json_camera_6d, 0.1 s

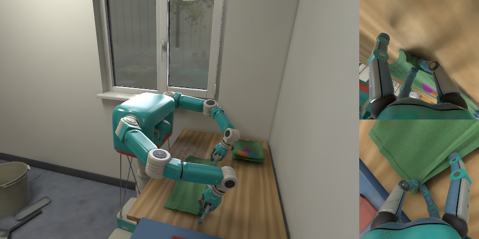R 105 405 957, -43 79 44, 86 50 -5, 1, tips 0 -6 124, 75 0 122, 0 8 124, -75 0 122. L 216 257 1332, -42 79 44, 86 50 -6, 0, tips 0 6 124, 76 0 122, 0 -8 124, -76 0 122. Base. Camera 1560, 3 -93 -38
{"right": {"position": [0.105, 0.405, 0.957], "rotation": [0.265, -0.361, 0.894, 0.865, 0.499, -0.055], "gripper": 0.001, "thumb": [0.000, -0.006, 0.124], "index": [0.075, 0.000, 0.122], "middle": [0.000, 0.008, 0.124], "ring": [-0.075, 0.000, 0.122]}, "left": {"position": [0.216, 0.257, 1.332], "rotation": [0.271, -0.358, 0.894, 0.864, 0.500, -0.062], "gripper": 0.000, "thumb": [0.000, 0.006, 0.124], "index": [0.076, 0.000, 0.122], "middle": [0.000, -0.008, 0.124], "ring": [-0.076, 0.000, 0.122]}, "base": [0.000, 0.000, 0.000]}

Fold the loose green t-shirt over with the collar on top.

{"right": {"position": [0.110, 0.406, 0.956], "rotation": [0.264, -0.361, 0.894, 0.865, 0.500, -0.054], "gripper": 0.000, "thumb": [0.000, 0.019, 0.105], "index": [0.076, 0.000, 0.122], "middle": [0.000, -0.026, 0.096], "ring": [-0.075, 0.000, 0.122]}, "left": {"position": [0.221, 0.258, 1.331], "rotation": [0.271, -0.361, 0.892, 0.868, 0.492, -0.065], "gripper": 0.000, "thumb": [0.000, -0.021, 0.105], "index": [0.075, 0.000, 0.122], "middle": [0.000, 0.027, 0.095], "ring": [-0.075, 0.000, 0.122]}, "base": [0.000, 0.000, 0.000]}
